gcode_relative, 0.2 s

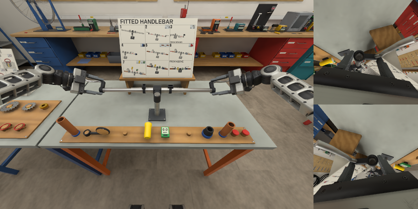R 582 -310 1003, 39 72 -58, -83 1 -55, 67. L 586 306 1003, 38 -72 -57, 83 0 56, 67. Base. Head 0 46. Camera 121 0 1344, 70 0 -72, 0 -100 0

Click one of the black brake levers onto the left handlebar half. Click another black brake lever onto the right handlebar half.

T1 G91 G1 X1.0 Y17.8 Z-0.8 A0.1 B3.8 C0.0 S57.3
T2 G91 G1 X0.5 Y-17.7 Z-0.8 A0.0 B3.8 C0.0 S57.6
